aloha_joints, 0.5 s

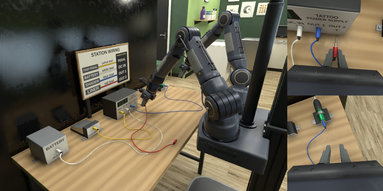R joints -14 22 -43 108 8 19 -19, 499 -396 974, 46 -12 -88, -25 -97 0, 24. L joints -41 57 -28 95 -23 15 45, 568 31 874, 46 0 -89, 1 -100 0, 12. Torso joints 529. Base. Camera -54 914 1398, 53 -75 -39, -82 -57 -1
[-0.718, 1.002, -0.493, 1.664, -0.393, 0.262, 0.790, 0.11, -0.240, 0.385, -0.744, 1.878, 0.133, 0.336, -0.330, 0.22, 0.529, 0.000, 0.000, 0.000]

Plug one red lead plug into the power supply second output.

[-0.681, 1.014, -0.469, 1.609, -0.393, 0.292, 0.766, 0.00, -0.240, 0.385, -0.744, 1.877, 0.133, 0.336, -0.330, 0.22, 0.529, 0.000, 0.000, 0.000]
